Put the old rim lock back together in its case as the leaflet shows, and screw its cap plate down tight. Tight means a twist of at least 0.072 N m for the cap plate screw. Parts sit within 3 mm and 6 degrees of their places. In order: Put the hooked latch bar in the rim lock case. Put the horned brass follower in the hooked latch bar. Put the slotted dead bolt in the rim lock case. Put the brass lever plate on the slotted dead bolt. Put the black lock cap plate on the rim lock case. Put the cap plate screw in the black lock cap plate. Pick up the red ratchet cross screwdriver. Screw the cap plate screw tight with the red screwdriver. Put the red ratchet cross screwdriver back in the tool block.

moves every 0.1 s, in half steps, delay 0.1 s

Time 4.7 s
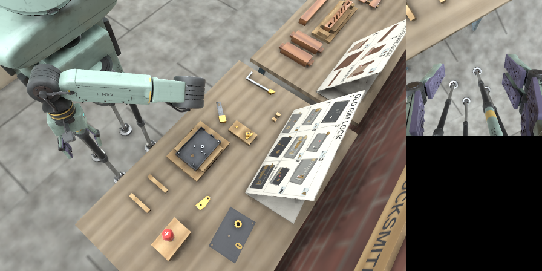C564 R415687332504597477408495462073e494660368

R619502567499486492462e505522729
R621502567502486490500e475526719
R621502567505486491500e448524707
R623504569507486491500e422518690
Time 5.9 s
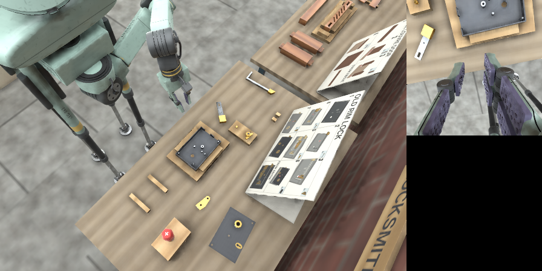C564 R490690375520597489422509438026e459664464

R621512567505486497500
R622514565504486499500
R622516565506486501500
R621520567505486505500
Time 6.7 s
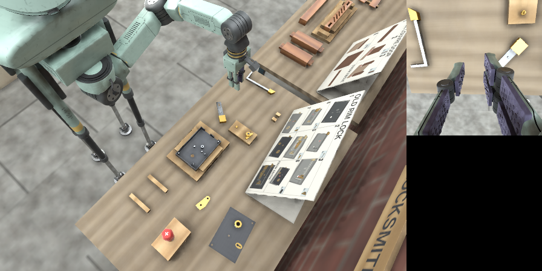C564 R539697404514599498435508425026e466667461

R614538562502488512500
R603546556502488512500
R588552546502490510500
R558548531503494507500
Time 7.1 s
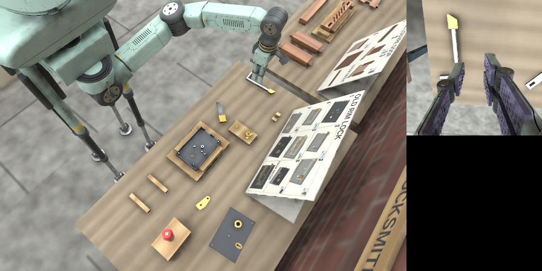C564 R563705417503600499441501419026e480670449

R530538517
R509520505
R504508501
hold
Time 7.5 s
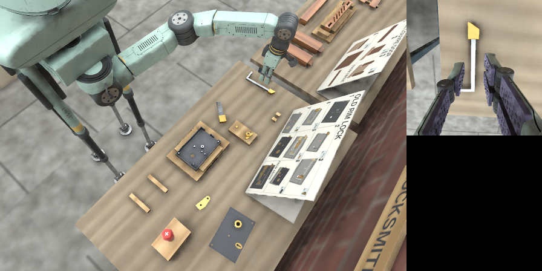C564 R570713422499600500443499418026e485673443

hold
R500512498
R500526500
R502544500
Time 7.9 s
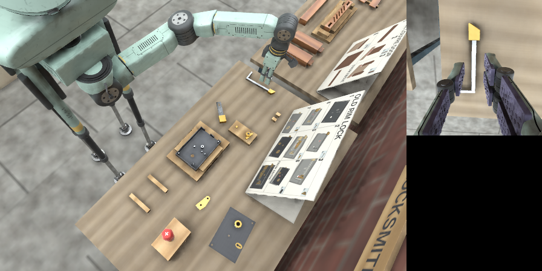C564 R571714422500600500443500418026e485673443

R502556500500502500500
R502556498
R500546500
R500534500
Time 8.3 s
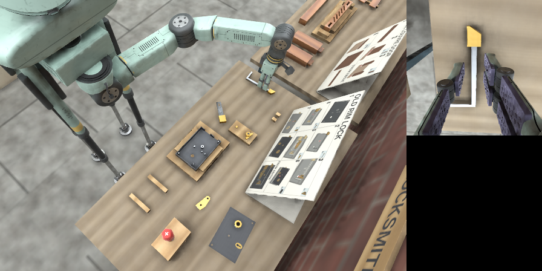C564 R571724422500600500442500418026e485678445

R500522500
hold
hold
R500500500500500500474
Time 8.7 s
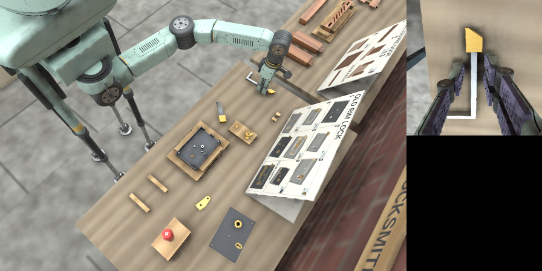C564 R571729422500600500442500418026e485681446

hold
hold
hold
hold
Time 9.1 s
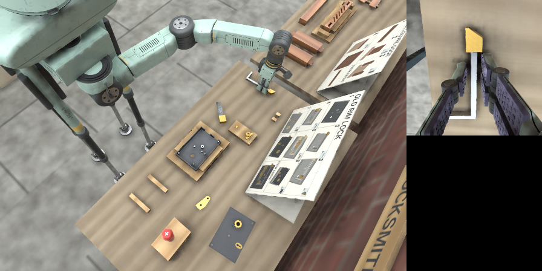C564 R571729422500600500442500418014e485681446

hold
hold
hold
hold
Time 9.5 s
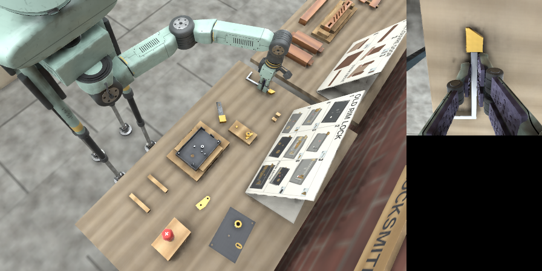C564 R571729422500600500442500418008e485681446

hold
R500490500
R498480498
R493468491500494500500
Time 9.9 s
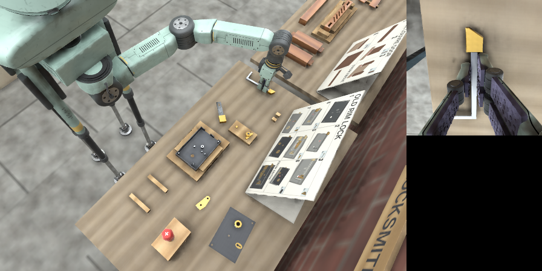C564 R571729422500600500442500418007e485681446

R483462479500488500500
R464458456500474500500
R444460433500460500500
R430468416500448500500
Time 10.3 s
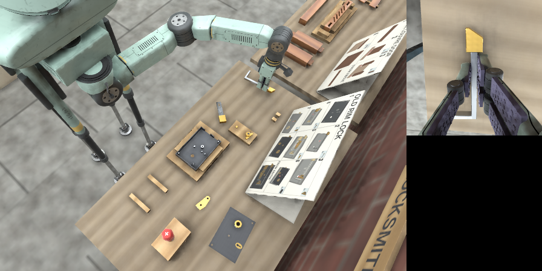C564 R567721417501600500451500413007e483677447

R423474407500444502500
R419482405500442502500e493488505
R418486400498440502500
R420490403498442502500
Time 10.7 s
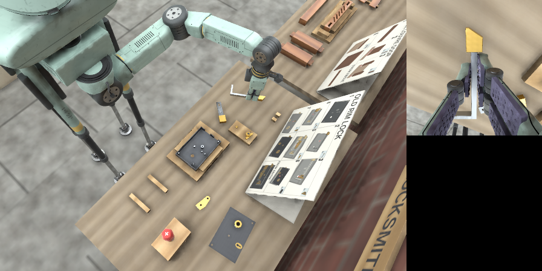C564 R552716398501600501488501401007e480673450

R420492403498440502500
R420494403500440502500
R418498400500442502500
R418502399498442502500
